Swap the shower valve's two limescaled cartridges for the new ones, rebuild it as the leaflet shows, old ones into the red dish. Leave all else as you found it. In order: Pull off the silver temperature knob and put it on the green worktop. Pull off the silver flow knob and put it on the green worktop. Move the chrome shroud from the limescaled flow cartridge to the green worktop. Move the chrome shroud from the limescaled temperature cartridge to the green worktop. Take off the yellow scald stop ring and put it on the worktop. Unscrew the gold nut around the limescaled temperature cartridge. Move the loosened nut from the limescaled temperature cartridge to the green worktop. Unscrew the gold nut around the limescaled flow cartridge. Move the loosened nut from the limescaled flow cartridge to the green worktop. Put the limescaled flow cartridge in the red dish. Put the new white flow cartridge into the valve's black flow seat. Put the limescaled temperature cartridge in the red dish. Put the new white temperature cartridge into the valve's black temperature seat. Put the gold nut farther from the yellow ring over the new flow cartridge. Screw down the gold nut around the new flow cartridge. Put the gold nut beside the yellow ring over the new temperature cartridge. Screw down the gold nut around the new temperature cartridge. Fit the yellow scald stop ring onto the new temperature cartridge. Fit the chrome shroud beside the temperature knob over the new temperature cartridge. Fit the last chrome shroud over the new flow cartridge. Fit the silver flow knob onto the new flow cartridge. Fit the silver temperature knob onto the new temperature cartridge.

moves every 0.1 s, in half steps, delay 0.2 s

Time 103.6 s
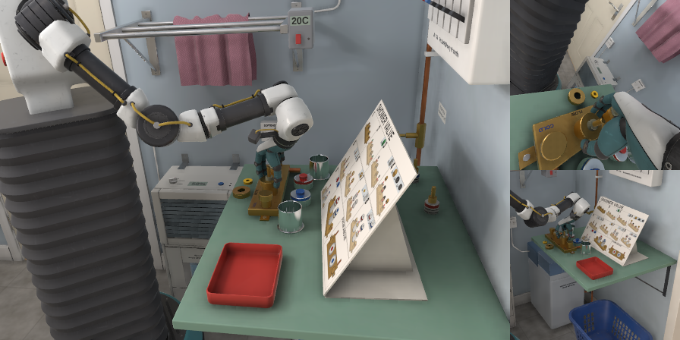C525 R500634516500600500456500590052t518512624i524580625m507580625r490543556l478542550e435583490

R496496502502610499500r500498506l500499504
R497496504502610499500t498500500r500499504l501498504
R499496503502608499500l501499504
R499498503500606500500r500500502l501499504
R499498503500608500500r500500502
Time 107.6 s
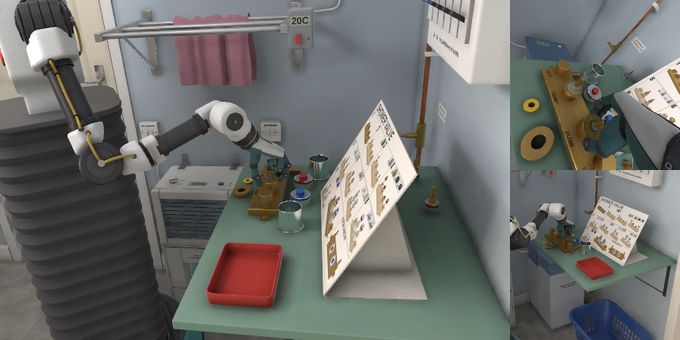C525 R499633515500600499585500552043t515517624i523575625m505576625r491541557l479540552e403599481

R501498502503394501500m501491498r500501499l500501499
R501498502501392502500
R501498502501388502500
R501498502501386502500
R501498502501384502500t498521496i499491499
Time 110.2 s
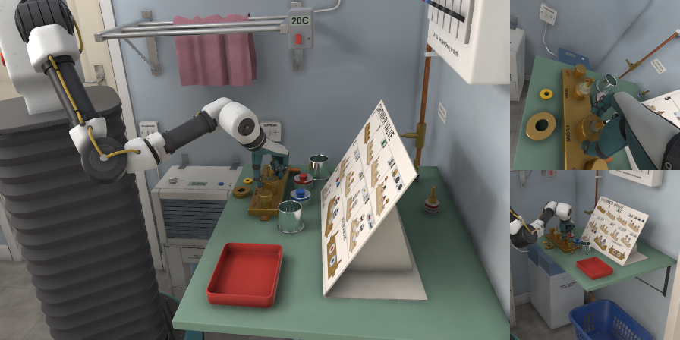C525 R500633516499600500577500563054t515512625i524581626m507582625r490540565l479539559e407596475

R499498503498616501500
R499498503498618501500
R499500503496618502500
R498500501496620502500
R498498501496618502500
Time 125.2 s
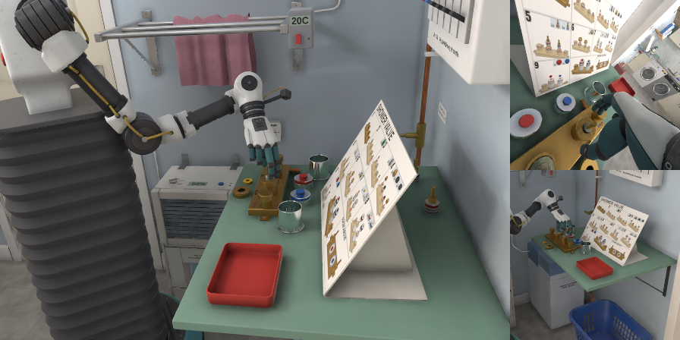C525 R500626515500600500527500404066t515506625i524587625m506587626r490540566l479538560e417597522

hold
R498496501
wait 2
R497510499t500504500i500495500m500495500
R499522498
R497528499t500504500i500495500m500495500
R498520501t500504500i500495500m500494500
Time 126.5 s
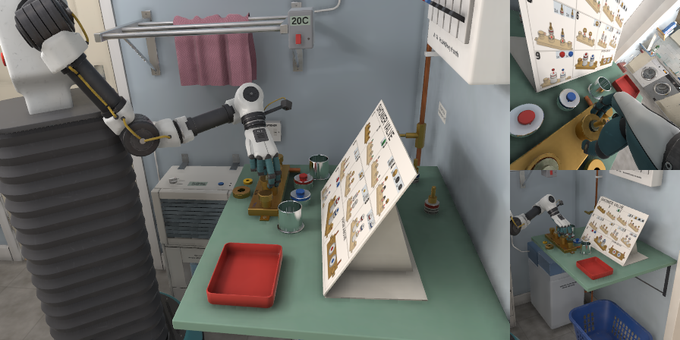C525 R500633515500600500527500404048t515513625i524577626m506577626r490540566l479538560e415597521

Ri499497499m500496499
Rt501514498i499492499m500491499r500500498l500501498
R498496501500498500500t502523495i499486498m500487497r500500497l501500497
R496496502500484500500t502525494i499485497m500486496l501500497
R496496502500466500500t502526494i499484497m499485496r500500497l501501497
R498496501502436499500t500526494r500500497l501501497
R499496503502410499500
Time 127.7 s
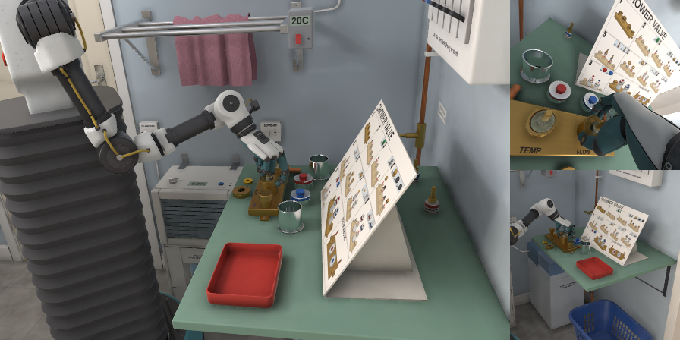C525 R501633516500600501591501459035t528522623i524570625m506574625r490541559l479540553e403603508

R491496486500390500500
R495498485498388501500
R497500484498390501500t488517496i499488498m500484496r500501499l500501500
R499502485498392501500
R499502485498390501500
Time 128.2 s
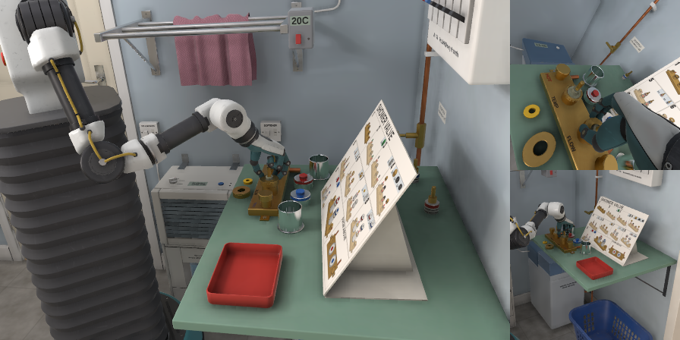C525 R500632517500600500591500541022t532533621i523567624m505573625r490542556l479541551e404599482

R500502482498392501500
R504502480497390499500t483504499
R508500480499390498500
R511496481499398498500t483500502i498488497m500484496
R511490481497432499500
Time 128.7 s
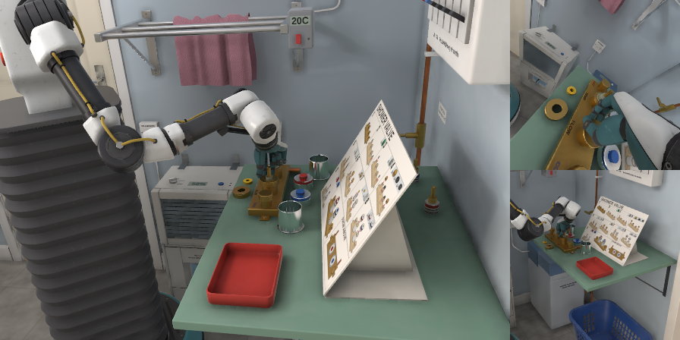C525 R498633518500600500512500599000t535550615i523563624m506567624r490543556l478542551e419590475

hold
R506494484
hold
hold
Rt493489506i499488496m500488495r500500501
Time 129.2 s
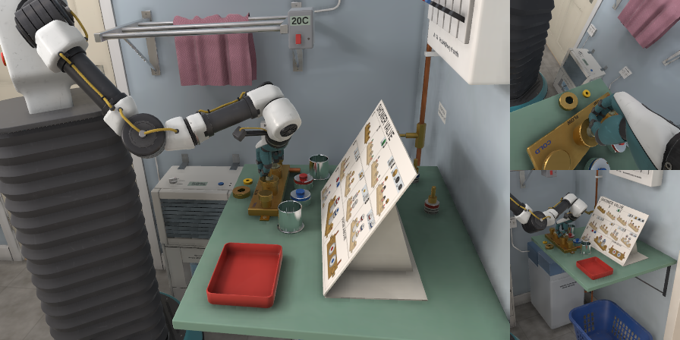C525 R499632517500600501473499596000t525557613i523565626m506566626r490543556l478542551e430586484

Rt491475510i500500499m500500498r500499502l501498502
R507494483496498502500t491460511i500514500m501514499r500498505l500499504
Rt491459511i501518500m501517500r500498508l500498505
Rt489454508i500517500m501517500r500499507
R508506494t486454504i500508499m500508500l500500502
Rt487458499m500502499r500500502l501500502
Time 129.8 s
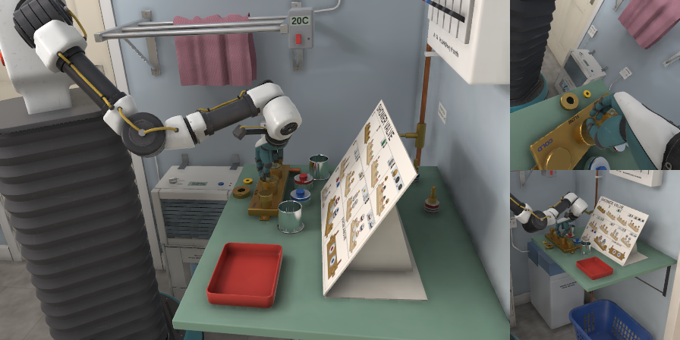C525 R498631516500600501472499596019t526543618i524577626m506577625r490541561l478540555e431585484

Rt494480499m500499500
Rt502505501l500500502
Rt504514502l500500502
Rt504512501
hold
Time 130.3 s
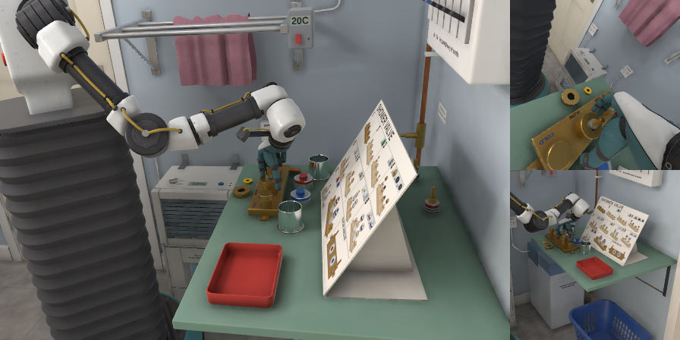C525 R500632515499600500472500596073t511497623i524585625m507584625r490540566l479539558e432585484

Rt501503500
hold
hold
hold
hold
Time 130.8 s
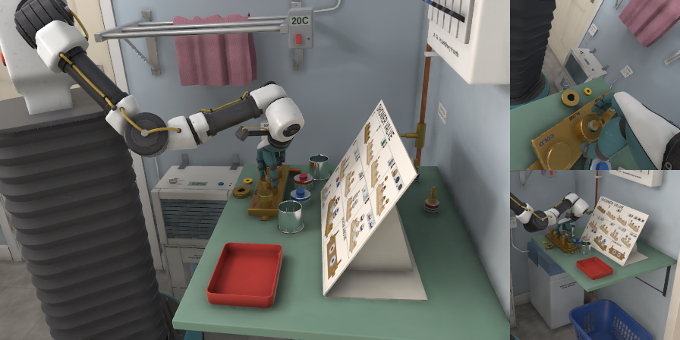C525 R500632515500600500472500596060t515509624i524585625m507584625r490540566l479539560e432585484

hold
hold
R496496500
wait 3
R496500502t500505501i500494501m500495500
R496504502
R496506500t500505500i500495500m500495500
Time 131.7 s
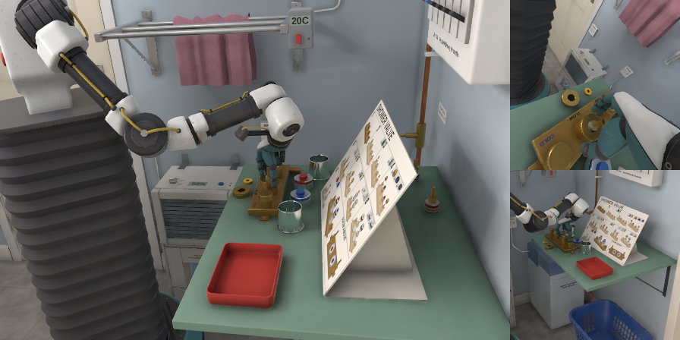C525 R499632515500600500472500596060t515509624i524585625m507584625r490540566l479539560e431585484

R497506499t500503500i500494500m500495500
Rt500503500i500495500m500495500
Rt500504500i500495500m500499500
Rt500504499i499497499m500497499
Rt501516497i499492498m499492497r500500498l500500498
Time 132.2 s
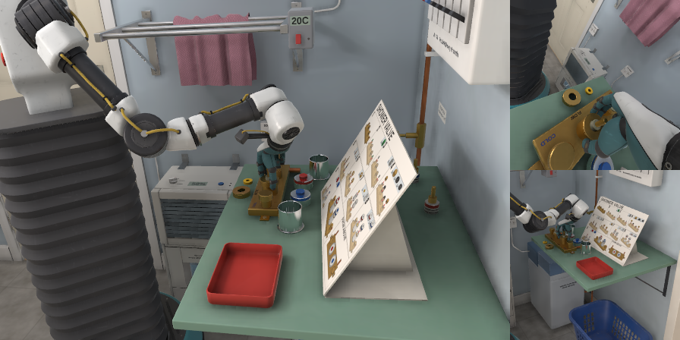C525 R499634515500600500472500596047t515515625i524576626m507578626r490540566l479539560e431585484

Rt502528493i498486497m499486496r500500497
R498496501499498498500t502531492i498484497m499484496l501500497
R496494502501494497500t502531492i498482497m500483496r500500497
R496492502502488499500r500500497l501501498
R498492501500484500500i498483496m500484495r500500497l501500498
R498492501498482501500r500500497l500500498
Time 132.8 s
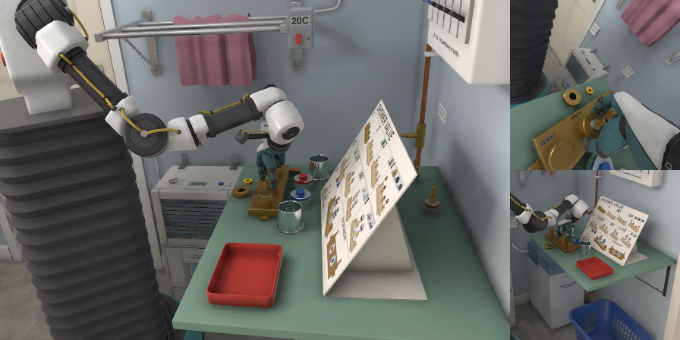C525 R499634515500600500470500595043t515517624i524575625m505576625r490540563l479539557e431585485

R496490502500484500500
R496490500500488500500t498531491m501485495r500501497l500500498
R496490500500492500500
hold
Rt501532491r499501499l500501499
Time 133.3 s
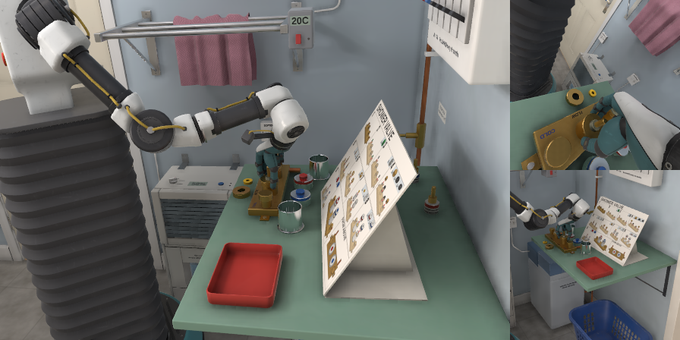C525 R499633515500600500459500591042t517517625i524574625m505575625r491540559l479540554e434584488

hold
hold
R498486501499506498500t503531492i498485497r500501499l500501499
R498472501499512498500
R498442501499516498500
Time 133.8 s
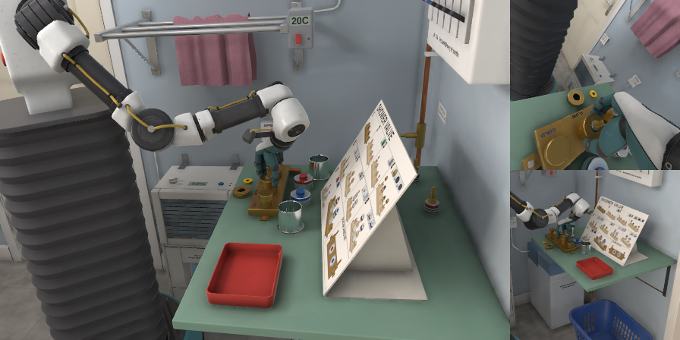C525 R499633515500600500457500590043t513517624i524574625m506575625r490542557l479541552e435584488

R496420500500516500500t504530492i498486497m500486496r500501499
R492416493500516500500
R484434481501516502500
R468464453500514500500
R452490423500510500500
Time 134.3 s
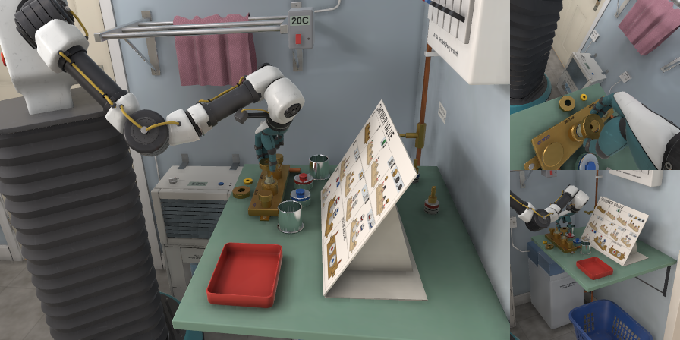C525 R499619514501600500469501595043t514517624i524574625m506575625r490543556l478541551e433582480

R440514409
R439530407503502501500
R444546416
R453558427
R465568446
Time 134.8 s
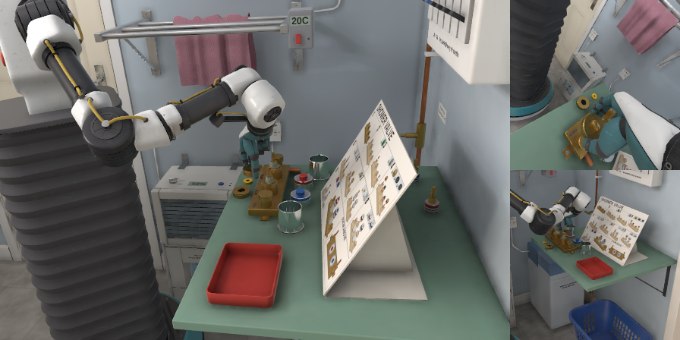C525 R488618497500600500476500597043t514517624i524574625m506575625r490543556l478541551e421572452

R476576465
R488580484
R496576495
R498558501
R499534503
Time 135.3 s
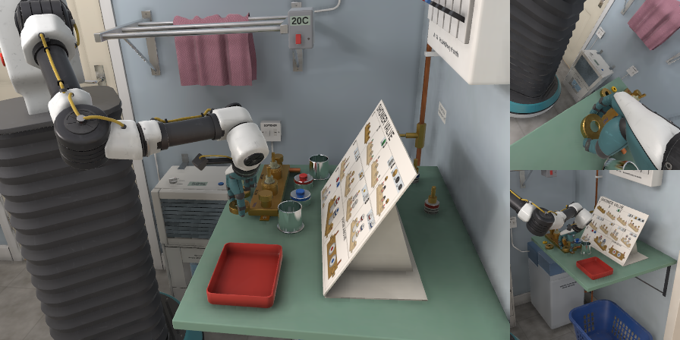C525 R480637484500600501476499597043t514517624i524574625m506575625r490543556l478541551e413571446

R499512503
hold
R498498501t504529493
hold
hold
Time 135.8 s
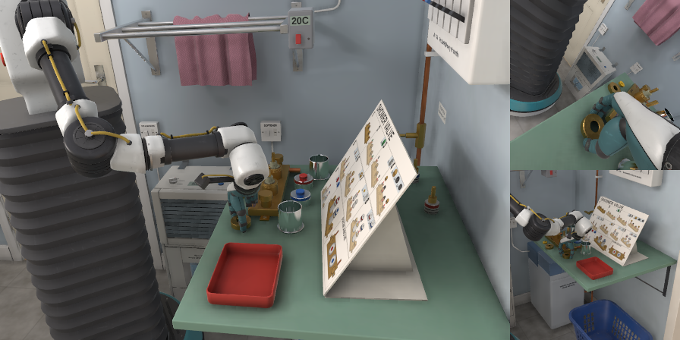C525 R480646484500600500476500597043t514517624i524574625m506575625r490543556l478541551e413577452

Rt502515497i499493498m500493498
Rt499500500i500499500m500500501
Rt499498500i500502500m500502500
R498494501t499496500i500504500m500504500
R498474501t500492500i500511500m500511500r500499502l500499501
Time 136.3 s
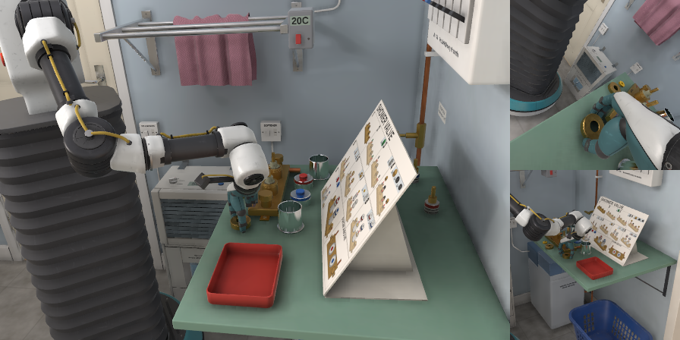C525 R480646484500600500476500597044t515516624i524574625m506576625r490543556l478541551e413577452

R499450503t501492500m500511500r500498506l500499504
R501434506t501496500m500505500r500499504l500499503
R503430510r500497504l501499505
R510434520t500501500i499500500r500499505l501499504
R518436532t500501500l501499504
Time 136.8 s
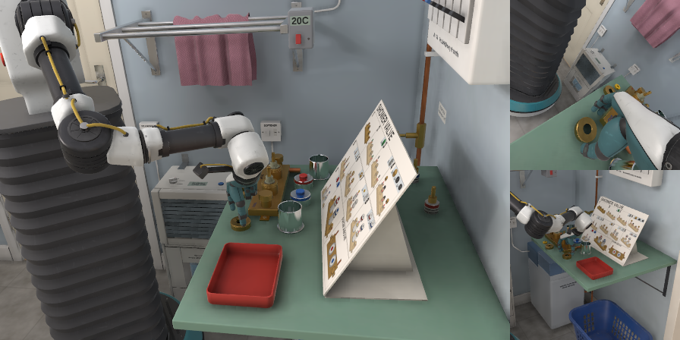C525 R480639484500600500476500597064t515507625i524585626m506587626r490541559l478540554e413572447

R526442545r500501503l500500502
R534446557l500500501
R540454569r500500501l500500501
R546458580
R550468585
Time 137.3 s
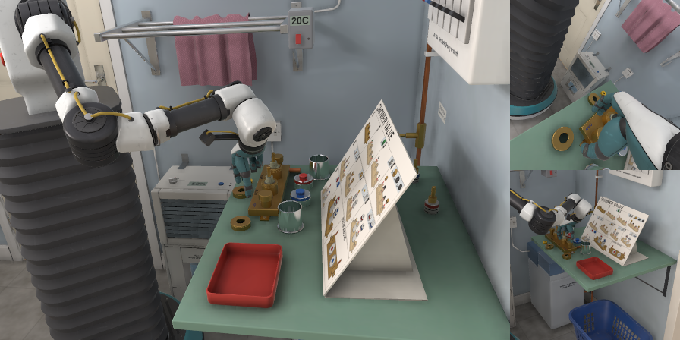C525 R485623492500600500476500597063t515508624i523585625m506586626r490540565l479539559e418570449

R549480583
R540496569
R526506550
R512506525
R503500510
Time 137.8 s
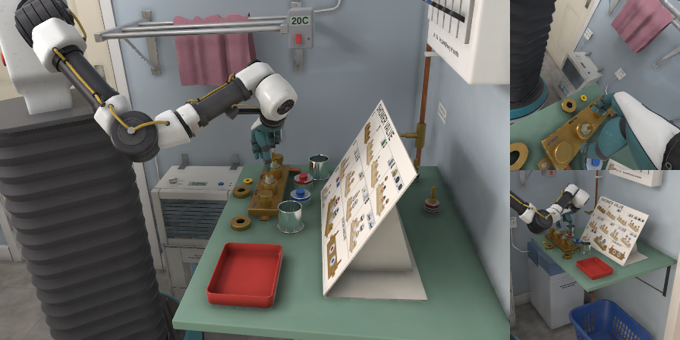C525 R497617512500600501476499597063t515508624i523585625m506586626r490540566l479539560e430581473

hold
hold
hold
R499514503t500505500i500495500m500495500
R499532503
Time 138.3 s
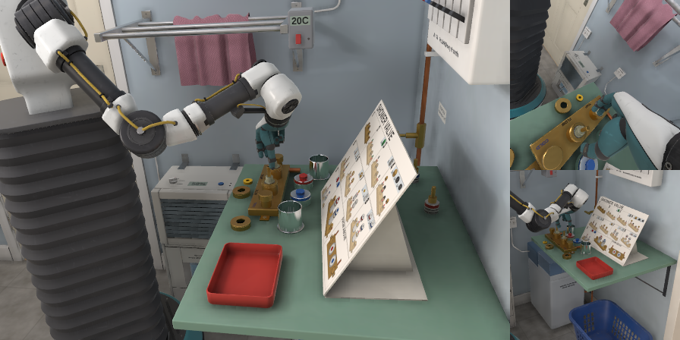C525 R499618515500600500476500597063t515508624i523585625m506586626r490540566l479539560e432582478

R498546501i500495500m500495500
R497548499t500504500i500495500m500495500
R498542501t500504500i500495500m500495500
R498528501t500504500i500495500m500494500
R498512501t500504500i500495500m500494500
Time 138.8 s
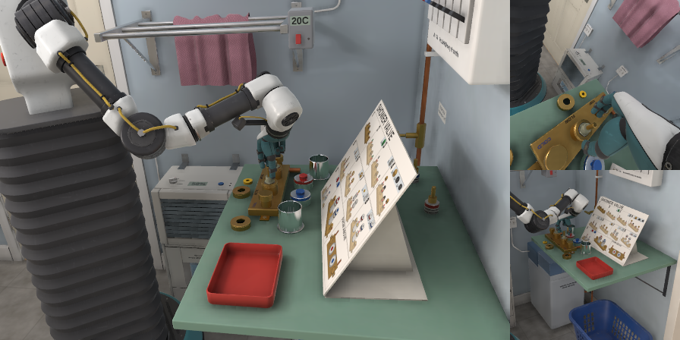C525 R500627515500600500476500597051t515513625i523579626m506580626r490540566l479539560e431584481

Rt500504500i500495500m500494500
Rt500504500i500495500m500494500
Rt500505500i500495500m500494500
Rt500505500i500495500m500494500
Rt500505500i500495500m500494500
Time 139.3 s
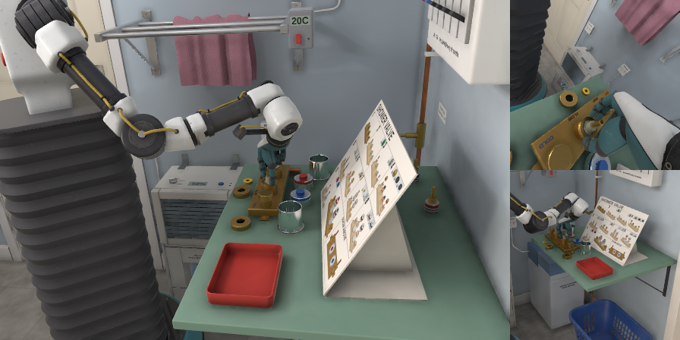C525 R500631515500600500476500597036t515519625i523571626m506570626r490540566l479539560e430585482

Rt500505500i500495500m500494500
Rt500505500i500494500m500494500
Rt500505500i500494500m500494500
Rt500505500i500494500m500494500
Rt500505500i500494500m500499499
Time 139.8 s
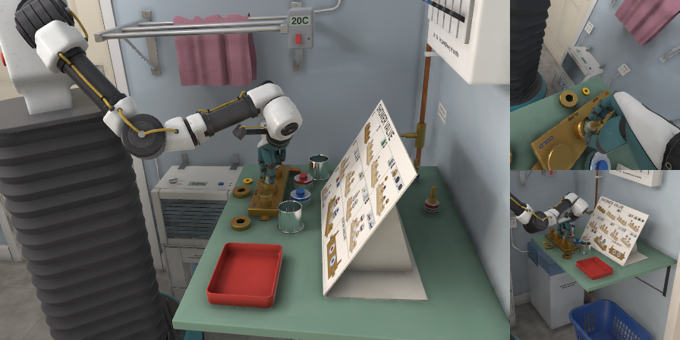C525 R500631515500600500476500597020t515526625i523563626m506561626r490540566l479539560e430585482

Rt500502499i500498499m500497498
Rt500510497i499496498m500494497r500500499l500500499
Rt501516495i499493497m500491496r500500497l501500497
hold
R498494501i499492497m499491496r500500497l501501497
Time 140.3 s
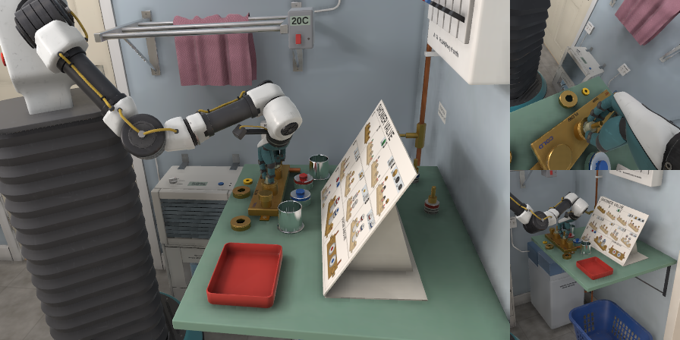C525 R500631515500600500476500597014t515530624i524559626m506558626r490540566l479539560e430585482

R498484501r500500497l501500497
R497472499
R496454497r500500497l500500498
R496442487
R492450457t502517494i498492497m500491496r500501497l500500498
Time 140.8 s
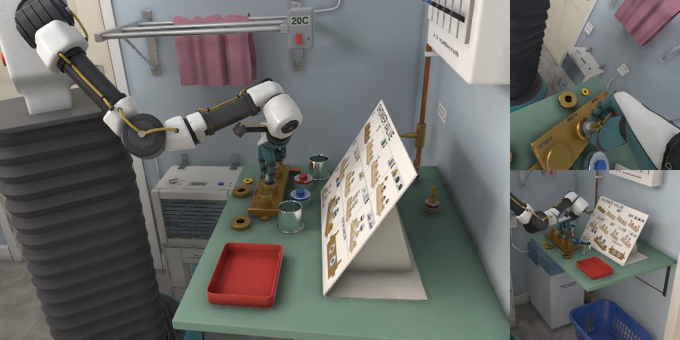C525 R500629515500600500476500597012t515531624i524558625m506557625r491540561l480539555e431585482

R489470423t502520493i498491497m500490496l500501498
R487486400t502522492i497490496m500489495r499501498
R486492389500502500500t502521493r499501499l500501499
R485496387500514500500r499501499l500501499
R485498387500526500500r500502499
